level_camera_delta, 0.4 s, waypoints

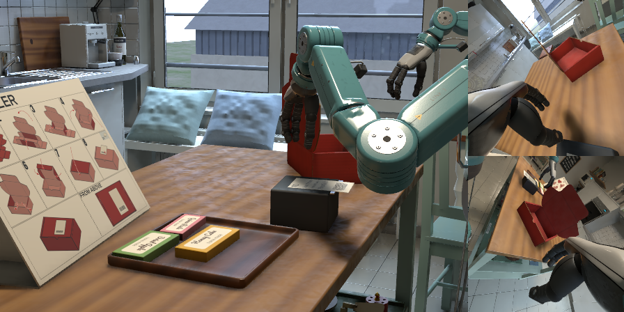R 479 228 1889, -8 99 15, -87 0 -49, 55, tips 15 12 125, 21 81 126, 4 82 125. L 136 257 1359, 0 100 0, 33 0 -94, 55, tips 15 -12 125, 21 -82 126, 4 -82 125. Base. Camera 1253, 0 21 98, 100 0 0

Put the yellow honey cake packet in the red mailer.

R500500500500500500501t500500500i500500500m500500500 L500500500500500500541t499536492i500462488m500470493 B500500500
